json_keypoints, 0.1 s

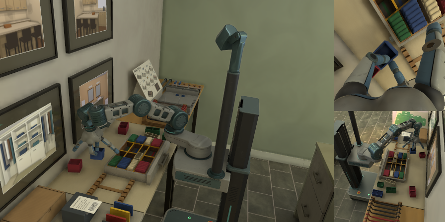R 573 221 916, -2 -21 -98, -20 96 -20, 2, tips 0 -11 157, 115 0 145, 0 10 157, -115 0 145. Base. Camera -83 1344 1749, 22 -88 -41, -96 -28 7
{"arm": {"points": [576.0, 245.8, 1033.8, 575.3, 210.1, 918.7, 570.9, 231.2, 914.3], "thumb": [0.0, -11.3, 157.0], "index": [115.2, 0.0, 145.4], "middle": [0.0, 9.8, 157.1], "ring": [-115.2, 0.0, 145.3]}, "base": [0.0, 0.0, 0.000]}

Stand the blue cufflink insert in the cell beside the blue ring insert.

{"arm": {"points": [563.1, 218.7, 1033.6, 555.3, 184.6, 918.4, 554.6, 204.2, 914.3], "thumb": [0.0, -9.1, 155.9], "index": [115.1, 0.0, 145.5], "middle": [0.0, 6.4, 156.0], "ring": [-114.8, 0.0, 145.5]}}
